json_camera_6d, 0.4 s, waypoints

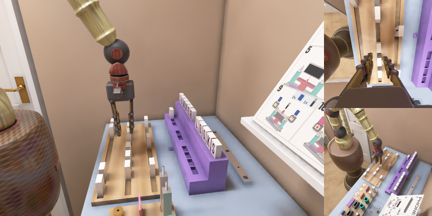R -139 77 746, 2 92 38, 99 -7 11, 31. Base. Camera 1303, -2 -93 -38
{"arm": {"position": [-0.139, 0.077, 0.746], "rotation": [-0.133, -0.378, 0.916, 0.991, -0.073, 0.114], "gripper": 0.031}, "base": [0.000, 0.000, 0.000]}

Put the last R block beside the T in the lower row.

{"arm": {"position": [-0.197, 0.143, 0.667], "rotation": [-0.133, -0.369, 0.920, 0.991, -0.069, 0.116], "gripper": 0.031}, "base": [0.000, 0.000, 0.000]}
